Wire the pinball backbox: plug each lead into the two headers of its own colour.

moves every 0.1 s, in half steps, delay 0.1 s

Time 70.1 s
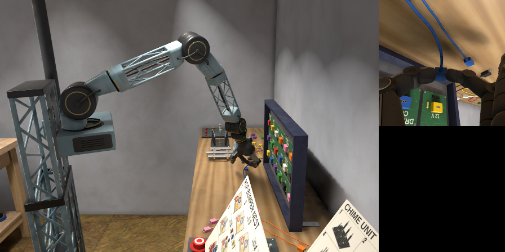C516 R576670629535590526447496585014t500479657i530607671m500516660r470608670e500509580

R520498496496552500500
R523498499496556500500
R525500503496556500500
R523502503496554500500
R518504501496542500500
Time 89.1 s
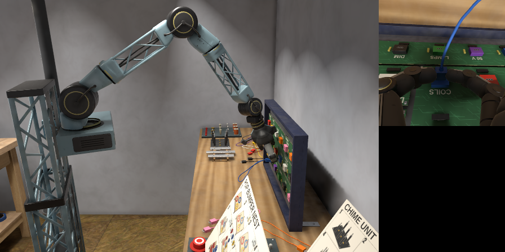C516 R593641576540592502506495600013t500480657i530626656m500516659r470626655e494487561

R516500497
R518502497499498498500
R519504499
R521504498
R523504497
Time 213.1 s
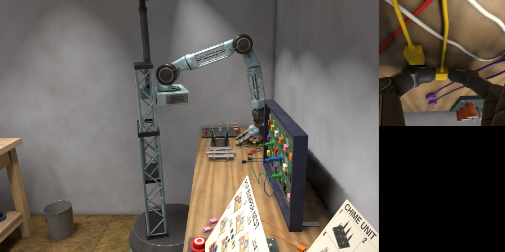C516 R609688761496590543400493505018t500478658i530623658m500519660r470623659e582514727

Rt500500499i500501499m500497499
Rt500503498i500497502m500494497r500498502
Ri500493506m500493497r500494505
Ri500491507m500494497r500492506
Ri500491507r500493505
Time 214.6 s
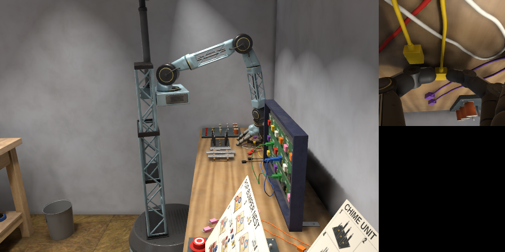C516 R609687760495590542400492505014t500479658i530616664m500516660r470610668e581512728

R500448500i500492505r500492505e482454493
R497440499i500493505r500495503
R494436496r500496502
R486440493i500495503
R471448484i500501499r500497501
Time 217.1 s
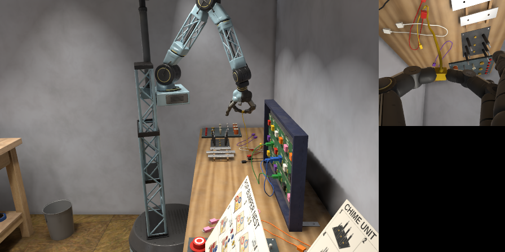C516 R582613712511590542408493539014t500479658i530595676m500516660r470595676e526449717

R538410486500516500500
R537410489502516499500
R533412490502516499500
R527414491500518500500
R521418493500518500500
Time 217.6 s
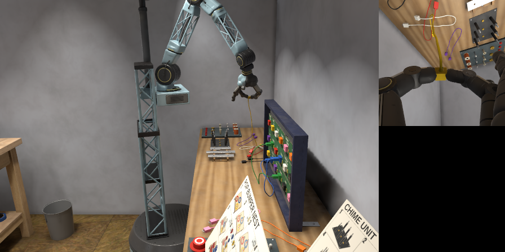C516 R591590709517590540415493552014t500479658i530595676m500516660r470595676e513441725

R512422497502516499500
R508426499502516499500
R502428499501516502500
R502430499501516502500
R502430499500516500500
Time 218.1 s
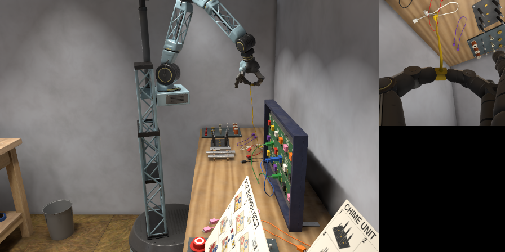C516 R594570708523590537424493564014t500479658i530595676m500516660r470595676e499435730

R502432499500516500500
R500440500500514500500
R500452500500512500500
R502468499
R502482499502504499500
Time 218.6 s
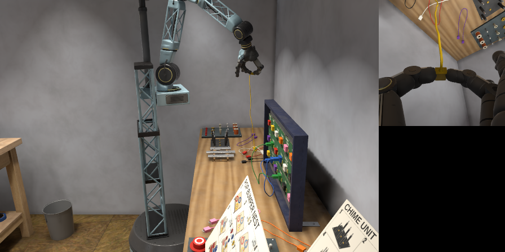C516 R594555708528590534432493573014t500479658i530595676m500516660r470595676e489432733

hold
hold
hold
hold
hold
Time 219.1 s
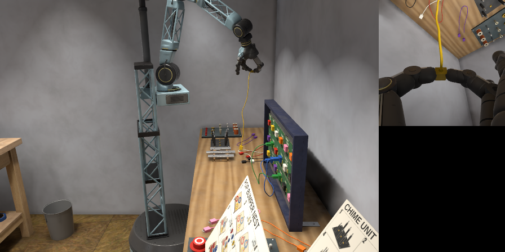C516 R594554708528589535433493574014t500479658i530595676m500516660r470595676e488432733

hold
hold
hold
hold
hold
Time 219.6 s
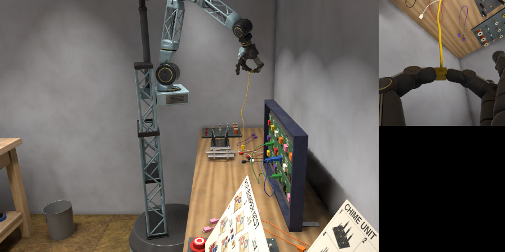C516 R594554708528589535433493574014t500479658i530595676m500516660r470595676e488432733

hold
hold
hold
hold
hold
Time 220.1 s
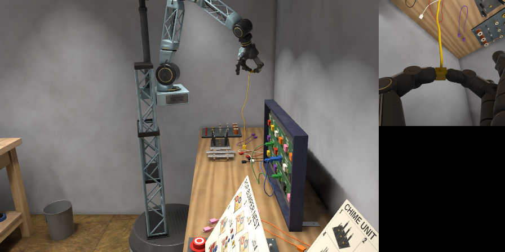C516 R594554708528589535433493574014t500479658i530595676m500516660r470595676e488432733

hold
hold
hold
hold
hold
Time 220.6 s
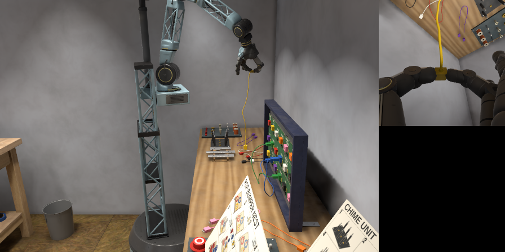C516 R594554708528589535433493574014t500479658i530595676m500516660r470595676e488432733

hold
hold
hold
hold
hold
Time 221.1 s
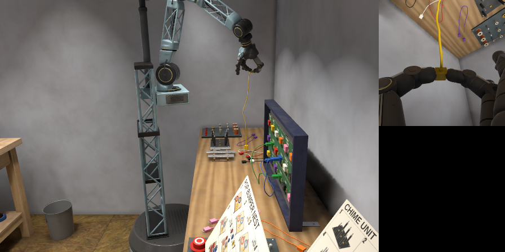C516 R594554708528589535433493574014t500479658i530595676m500516660r470595676e488432733

hold
hold
hold
hold
hold
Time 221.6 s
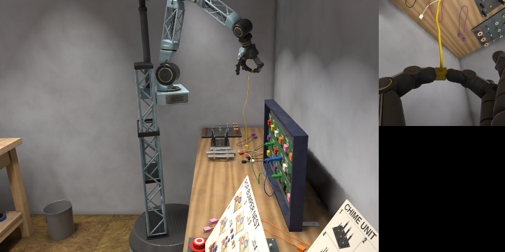C516 R594554708528589535433493574014t500479658i530595676m500516660r470595676e488432733

hold
hold
hold
hold
hold
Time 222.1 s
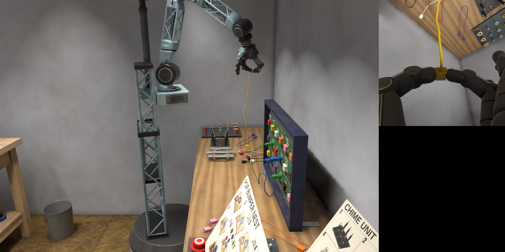C516 R594554708528589535433493574014t500479658i530595676m500516660r470595676e488432733

hold
hold
hold
hold
hold
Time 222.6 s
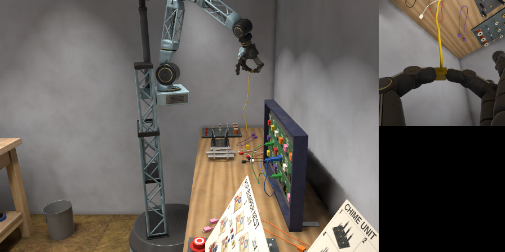C516 R594554708528589535433493574014t500479658i530595676m500516660r470595676e488432733

Ri500510495r500510495
hold
Ri500510495r500510495
Ri500510494r500510494
Ri500510494r500510494
Ri500509494r500509494
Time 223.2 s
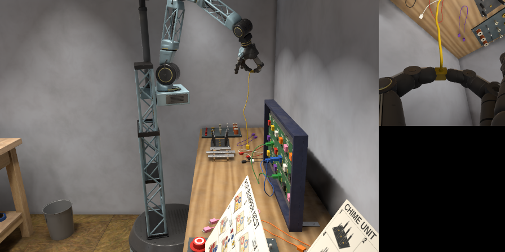C516 R594554708528589535433493574014t500479658i530608670m500516660r470608670e488432733

Ri500509493r500509493
hold
hold
R496498495498502501500
R490498487
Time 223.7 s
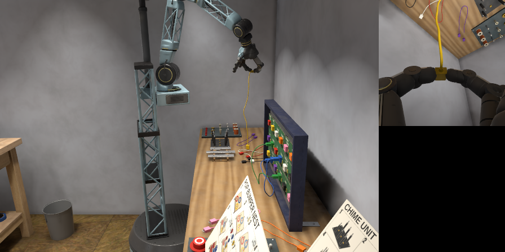C516 R594554708528589535433493574014t500479658i530619662m500516660r470619662e488432733

R476498469500508500500
R464500450500512500500
R450498434500516500500
R444498424500518500500
R441498421500518500500
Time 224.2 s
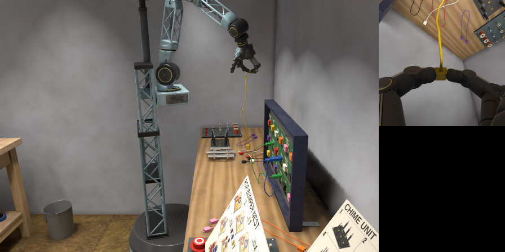C516 R586554697532590531440493580014t500479658i530619661m500516660r470619662e483431732

R440500419500518500500
R441500421500518500500
R441500421500520500500
R439502422498520501500
R439504422499520503500
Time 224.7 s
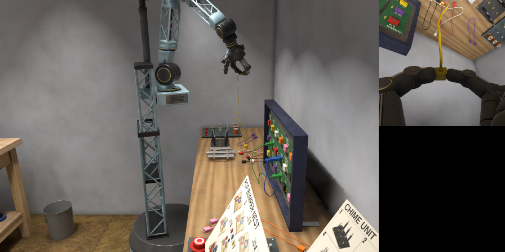C516 R571554677537589526454493589014t500479658i530619661m500516660r470619662e478431731

R439504422499518503500
R439506422500518500500
R441506423500518500500
R444504424500520500500
R453504424498520501500
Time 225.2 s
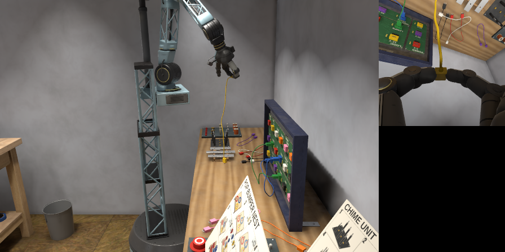C516 R555555657541589520469492595014t500479658i530619661m500516660r470619662e479431727

R463506427498520501500
R474506428498520501500
R481508430498520501500
R484508431498518501500
R484508431500518500500
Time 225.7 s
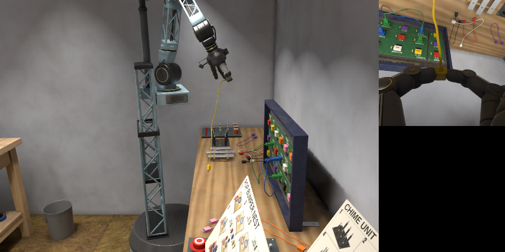C516 R547556638544589512486493599014t500479658i530619661m500516660r470619662e485433721

R484506431500520500500
R484508431497520499500
R487512438497518499500e519510468
R488520446497516499500e520512465
R492534460500512500500e523514467
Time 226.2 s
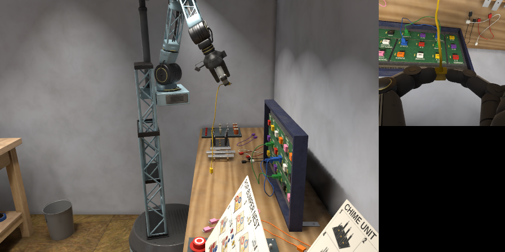C516 R543559621545589505502493600014t500479658i530619661m500516660r470619662e492436712

R494548476
R498560490498504501500
R498568496
R502572504
R505574507500500500500
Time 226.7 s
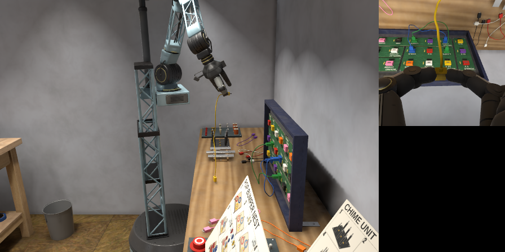C516 R542573616545589503507493600014t500479658i530619661m500516660r470619662e499441704

R513578516
R520586526
R530590535
R535592542
R538594543
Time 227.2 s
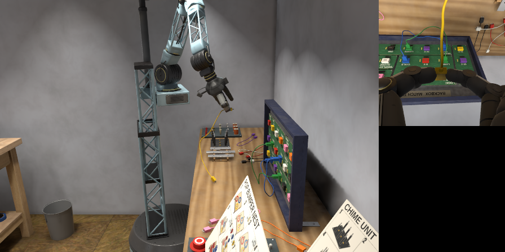C516 R548595622545589503507493600014t500479658i530619661m500516660r470619662e509447696

R538594545
R538594545
R538594545e539540460
R538594543
R538594543
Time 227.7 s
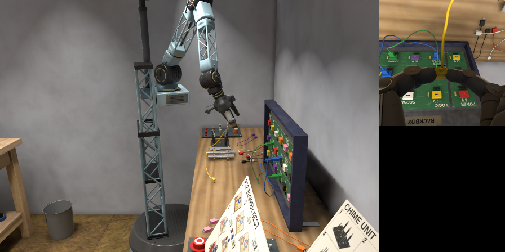C516 R558619633545589503507493600014t500479658i530619661m500516660r470619662e520457686

R538594543
R538594545
R538594545
R538594545
R539592542
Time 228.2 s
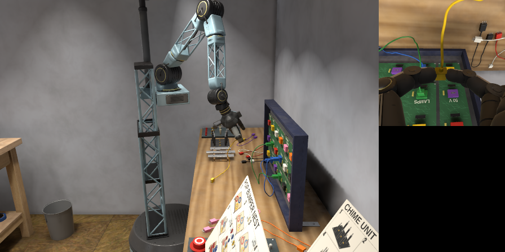C516 R567643644545589503507493600014t500479658i530619661m500516660r470619662e535474678

R540586539
R544572532
R549556523
R554536510
R555522501
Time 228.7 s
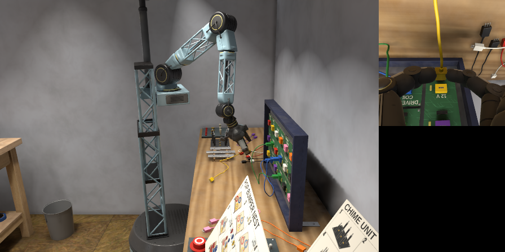C516 R579662652545589503507493600014t500479658i530619661m500516660r470619662e550489678

R551512498
R545510498
R532504498
R516502497
R506500498
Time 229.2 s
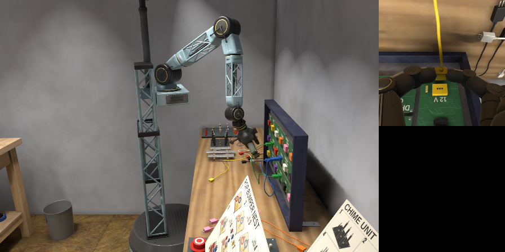C516 R590665651545589503507493600014t500479658i530619661m500516660r470619662e553492679

hold
hold
R513492501498502496500
R526486500
R530486500497502497500
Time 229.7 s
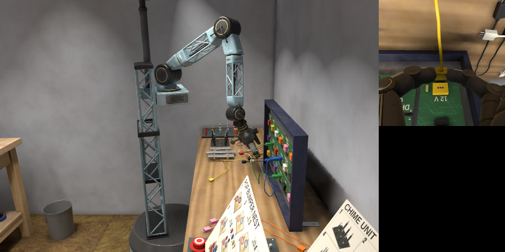C516 R592664651547588502507493600014t500479658i530619661m500516660r470619662e553491680

R523494499
R515498500
R511500500
R508500499
R508500499
